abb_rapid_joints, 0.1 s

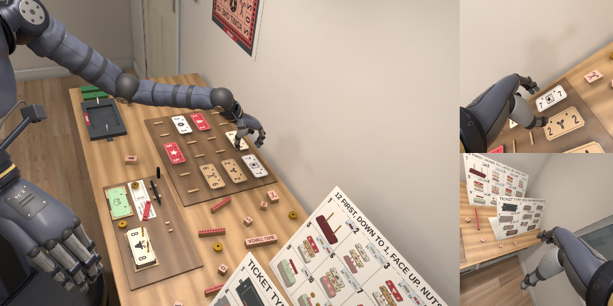R joints 72 44 -49 108 54 -97 47, 572 -214 407, 0 0 -100, 100 0 0, 96, tips 15 -12 123, 21 106 124, 4 106 125, -13 107 122, -28 104 102. L joints 32 31 -5 67 4 -70 43, 627 517 124, 2 2 -100, -67 -74 -3, 60, tips 15 -9 124, 24 -84 125, 6 -85 125, -10 -40 66, -22 -39 60. Torso joints 791. Base. Camera 880 -425 882, -24 73 -64, 92 39 10
T_ROB_R: MoveAbsJ [71.6,44.5,-48.7,108.4,54.5,-97.4,47.4], vmax, fine, tool0;
T_ROB_R: g_MoveTo 96.0;
T_ROB_R: Set_thumb [14.9,-12.0,123.1];
T_ROB_R: Set_index [21.1,105.6,124.2];
T_ROB_R: Set_middle [3.9,106.3,125.3];
T_ROB_R: Set_ring [-12.5,106.7,121.6];
T_ROB_R: Set_little [-28.1,104.4,102.2];
T_ROB_L: MoveAbsJ [32.2,31.2,-5.4,66.7,3.9,-70.2,42.9], vmax, fine, tool0;
T_ROB_L: g_MoveTo 60.0;
T_ROB_L: Set_thumb [15.1,-9.2,124.5];
T_ROB_L: Set_index [23.7,-83.8,125.3];
T_ROB_L: Set_middle [6.1,-84.5,125.5];
T_ROB_L: Set_ring [-9.7,-40.2,65.7];
T_ROB_L: Set_little [-21.6,-39.4,59.9];
Set_torso [791.3];
Set_base [0.0,0.0,0.0];

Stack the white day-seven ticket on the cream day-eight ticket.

T_ROB_R: MoveAbsJ [71.6,44.5,-48.7,108.3,54.5,-97.4,47.3], vmax, fine, tool0;
T_ROB_L: MoveAbsJ [36.5,31.7,-5.5,55.2,4.8,-62.1,39.8], vmax, fine, tool0;
T_ROB_L: g_MoveTo 60.1;
T_ROB_L: Set_thumb [15.3,-9.2,124.5];
T_ROB_L: Set_middle [6.0,-83.8,125.5];
T_ROB_L: Set_ring [-9.8,-40.1,65.5];
T_ROB_L: Set_little [-21.5,-39.4,60.0];
Set_base [0.0,0.1,0.0];
